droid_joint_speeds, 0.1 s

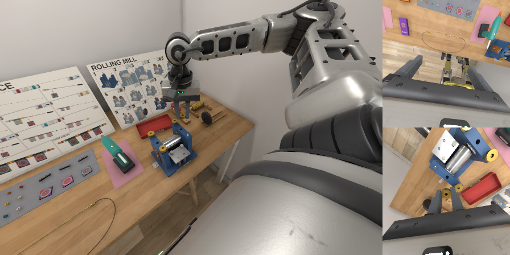R joints 116 60 -116 116 -79 82 -90, 390 -254 165, 0 0 -100, 60 80 0, 21. L joints 136 51 -102 111 -54 103 -119, 342 207 352, 0 0 -100, 0 -100 0, 110. Torso joints 390. Base. Head -40 46. Camera 102 -52 464, 53 -45 -72, -64 -77 0

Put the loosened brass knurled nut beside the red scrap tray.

[-0.13, -0.11, -0.09, -0.34, -0.02, -0.13, 1.68, 1.00, -0.03, 0.01, -0.02, 0.04, -0.03, -0.04, 0.02, 0.00, 0.018, 0.000, 0.000, 0.00, 0.00, 0.00]
